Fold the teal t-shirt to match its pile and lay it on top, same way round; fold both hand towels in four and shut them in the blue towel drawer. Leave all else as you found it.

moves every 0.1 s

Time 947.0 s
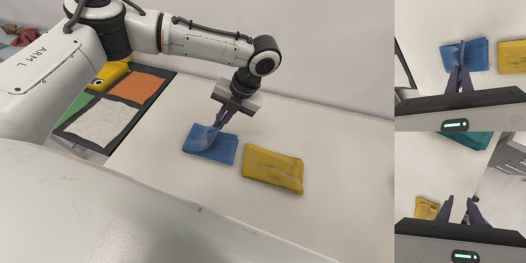C555 R621587246500600500484500401040e626543174 L522604329477597509590524464008e463525323 E520554

L526523490502500505500
L524526491503500505500
L522528492503501505500
L517531494502501505500
L513533495502500505500e531519481
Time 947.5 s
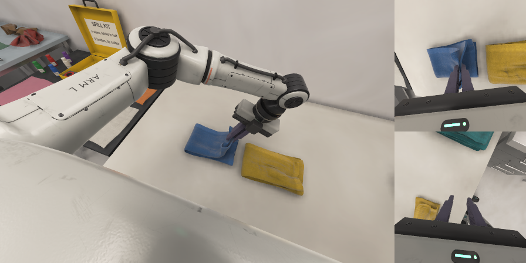C555 R621587246500600500484500401040e626543174 L534619324467594512587535465008e484536315 E520554

L510535497503500505500e526521480
L508533498503500504500e522524481
L504521498502500503500
L501507500
hold
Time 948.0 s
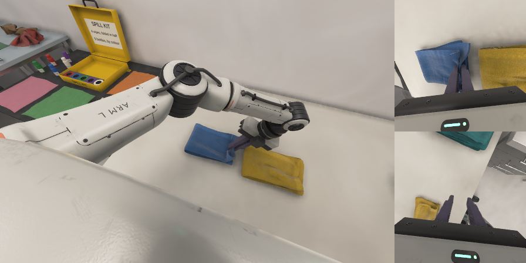C555 R621587246500600500484500401040e626543174 L537631323460590515584543467008e494544306 E520554

hold
hold
hold
L500500500500500500516
hold
hold
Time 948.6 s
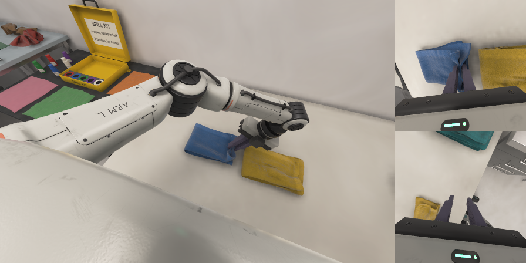C555 R621587246500600500484500401040e626543174 L537631323461591516584542467023e493544306 E520554

hold
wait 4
L503499499500500499500
L510498496499500497500
L515497494498500496500e501504497
L515497494498500495500e500505499
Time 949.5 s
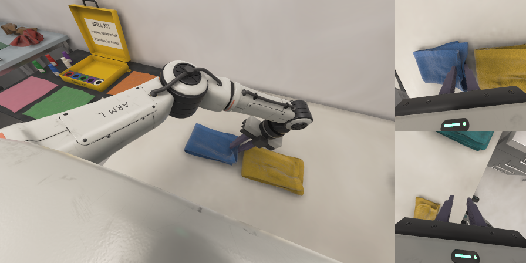C555 R621587246500600500484500401040e626543174 L541631322464592514586539466024e494545306 E520554

L514497495498500494500
L513494495498500494500
L511491496498500494500
L509490497497500494500
L506489498497500495500
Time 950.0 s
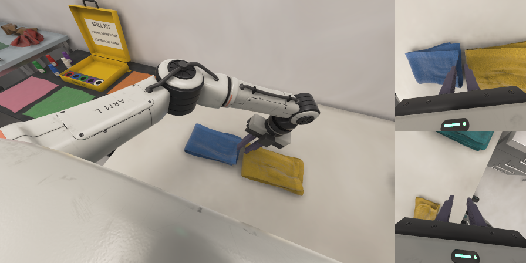C555 R621588246500600500484500401040e626543174 L547627319474596510589528465024e492544308 E520554

L503488498498500496500
L500487499499500496500
L499486499499500496500
L497485499498500496500
L496485499498500496500
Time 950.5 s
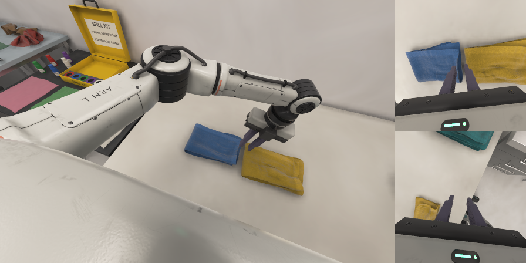C555 R621588246500600500484500401040e626543174 L547620318482598507591519464024e486540313 E520554

L494484500498500497500
L492483500498500497500
L493486500499500497500
hold
hold
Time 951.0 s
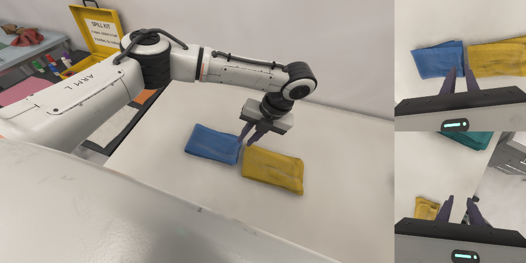C555 R621587246500600500484500401040e626543174 L544613318488599505592513463024e478536317 E520554

hold
hold
E498500
E481502
E454506
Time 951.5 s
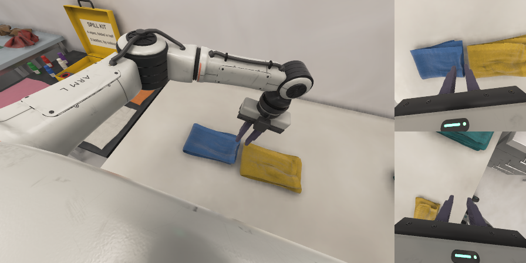C555 R620587250500600500488500401040e628543179 L541613320487599505593514467024e475536316 E518555

E430510
E425511
E443509
hold
hold
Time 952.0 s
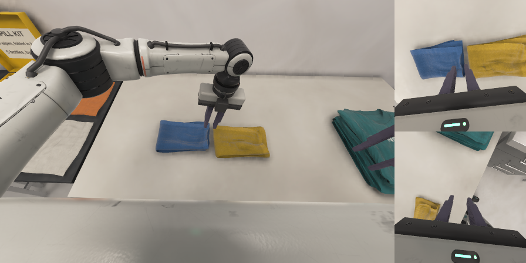C558 R609587286500600500518500402040e638542220 L513612329486599501599514496024e451535306 E501557

hold
hold
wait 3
B500500503
B499500508
B498500516
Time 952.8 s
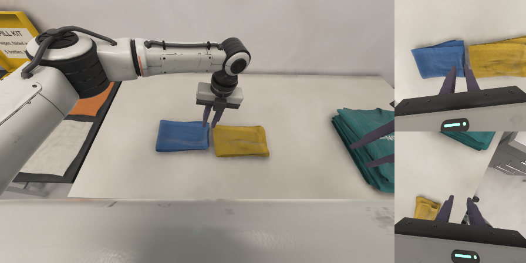C558 R609587287500600500519500402040e638542221 L512612329486599500599514497024e451535305 E500557

B497500524
R499500500 L499500500 B496500532
R499500501 B496500539
B495500546
L499500500 B494500553
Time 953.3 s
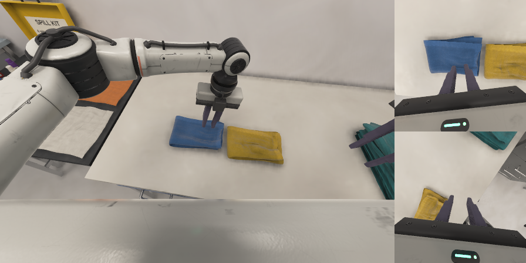C558 R608587287500600500519500402040e639541219 L512612329486599500599514497024e452535306 E500557

B493499558
B493499563
B493499568
R499500501 B492500573
B491500576
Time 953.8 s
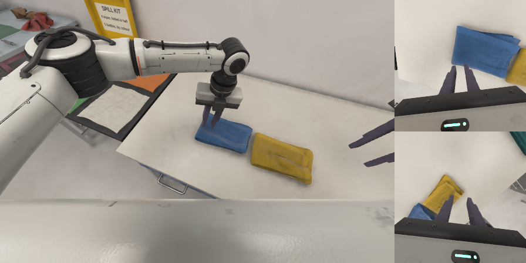C558 R608587287500600500519500402040e639541218 L512612329486599500599514497024e453535307 E500557

B491500579
B491499581
L500500500 B491499582
B491499583
B491499583
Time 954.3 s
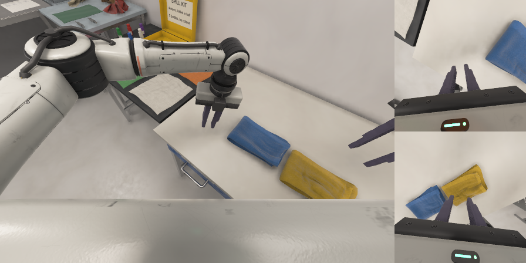C558 R608587287500600500519500402040e639541218 L512612329486599500599514497024e453535307 E500557

B491499582
B491499580
B491500577
B492500574
B492499571
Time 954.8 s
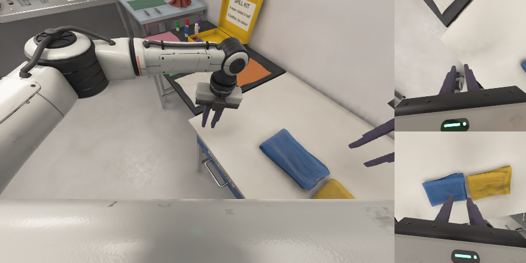C558 R608587287500600500519500402040e639541219 L512612329486599500599514497024e453535307 E500557

B493499567
B493500561
B494500555
B494500550
R501500499 B495500543
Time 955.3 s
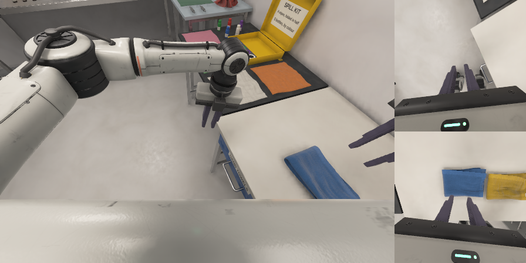C558 R608587287500600500519500402040e639541220 L512612329486599500599514497024e452535306 E500557

L501500500 B496500536
B497500529
B498500521
B499500513
R501500499 L501500499 B499500506
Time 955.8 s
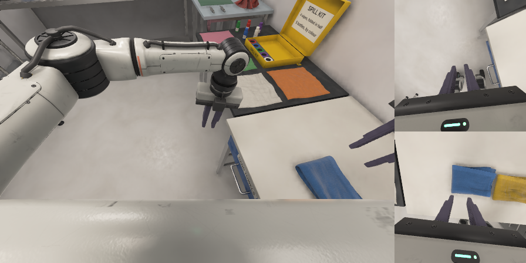C558 R608587287500600500519500402040e639541221 L512612329486599500599514497024e451535305 E500557

B492500501
B479500499
B463500499
L500498498 B452500500
B446500500
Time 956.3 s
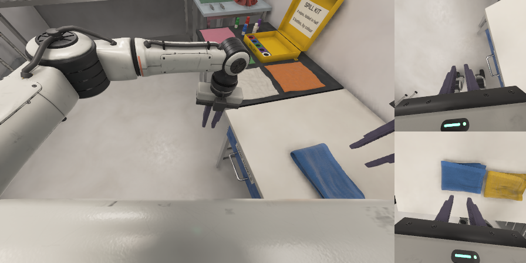C558 R609587287500600500519500402040e638542224 L512612329486599500599514497024e451535308 E500557

B446500499
B452500499
B464500500
B479500500
hold
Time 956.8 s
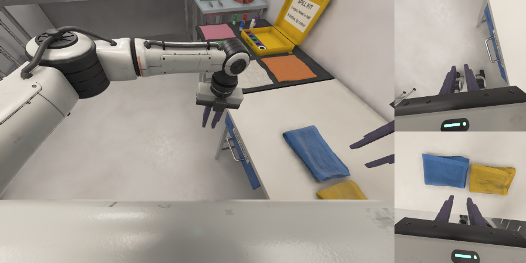C557 R609587287500600500519500402040e638542222 L512612329486599501599514497024e451535306 E500557

hold
hold
hold
hold
hold
hold
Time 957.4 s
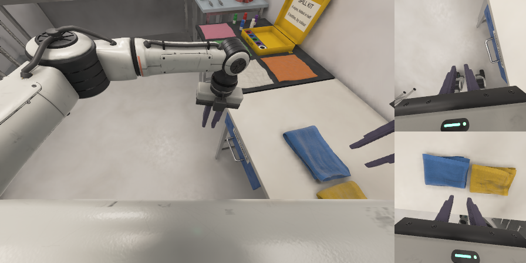C558 R609587287500600500519500402040e638542221 L512612329486599500599514497024e450535305 E500557

L505507497501497493508
L511515494501495486500
L513519494501494483500
L515520495502494482500
L517522495502494482500
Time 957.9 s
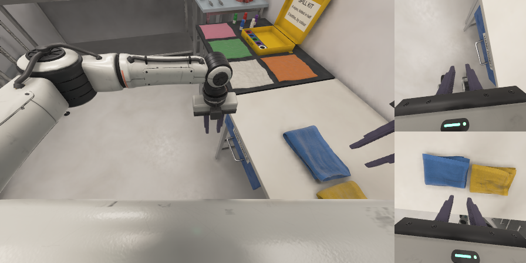C558 R609587287500600500519500402040e638542221 L518619326509600503599490506032e439543305 E500557

L518524496502494483500
L518526497501494483500
L519528497501494482500e482527491
L520529498502494482500
L521529498502494484500
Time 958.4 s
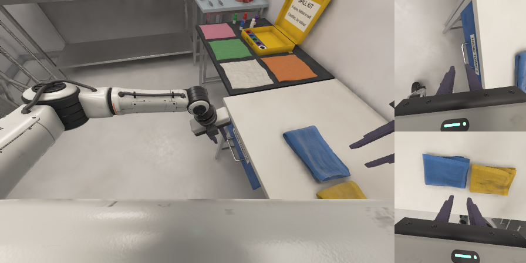C558 R609587287500600500519500402040e638542221 L528634324540591508590459516032e429558301 E500557

L521532499501496490500
L521536501501498495500
L523540504
L522540507e533518493
L514525505
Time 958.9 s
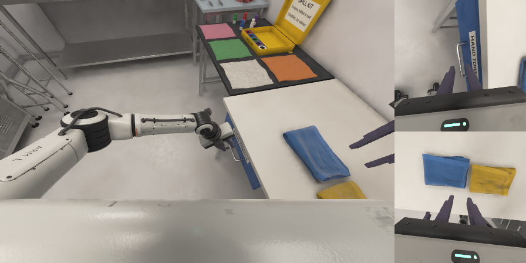C558 R609587287500600500519500402040e638542221 L540654326549587511584450519032e439571296 E500557

hold
L500500500
hold
L501501501
L504507501
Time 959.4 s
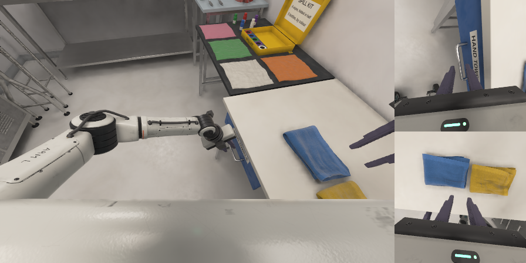C558 R609587287500600500519500402040e638542221 L541656326549587511584450519032e442572295 E500557

L507513501
L508516502
L508516502
L508516502
L508515502
